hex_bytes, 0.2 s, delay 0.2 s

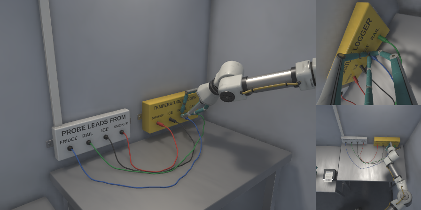R 108 403 1089, -47 67 57, 43 74 -51, 8, tips 0 -10 198, 11 6 200, -5 7 200. Base. Camera 1395, 0 32 95, 100 0 0

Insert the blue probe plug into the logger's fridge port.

80C852790800800800F4280081E7F981D7FF8047F180C803800800800
